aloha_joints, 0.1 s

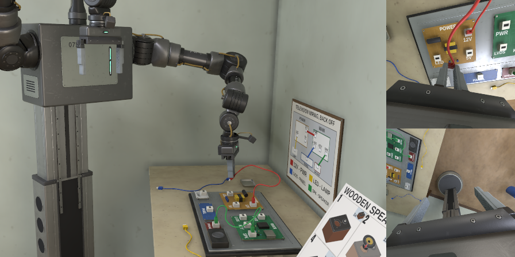R joints 151 14 -118 124 -46 42 -158, 373 -101 545, 0 0 -100, 0 -100 0, 110. L joints 76 59 -108 107 -63 -20 -14, 426 426 134, 6 6 -100, 51 -86 -2, 15. Torso joints 925. Base. Camera 1452 -747 640, -71 67 -21, 68 73 2
[1.327, 1.034, -1.888, 1.863, -1.096, -0.355, -0.249, 0.13, 2.629, 0.246, -2.064, 2.168, -0.804, 0.739, -2.754, 1.00, 0.925, 0.000, 0.000, 0.000]

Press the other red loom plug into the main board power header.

[1.329, 0.872, -1.893, 1.847, -1.205, -0.547, 0.041, 0.00, 2.629, 0.246, -2.064, 2.168, -0.803, 0.739, -2.755, 1.00, 0.925, 0.000, 0.000, -0.001]
